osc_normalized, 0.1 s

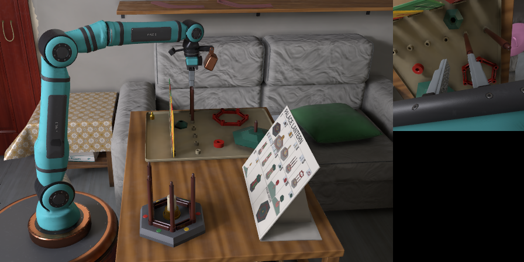R 547 422 217, 0 -1 -100, -29 96 -1, 32. Base. Camera 944 -1379 931, -18 87 -46, 98 21 0

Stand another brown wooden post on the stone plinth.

[-0.002, 0.025, -0.020, 0.000, 0.000, 0.000, 0.41, 0.000, 0.000, 0.000]
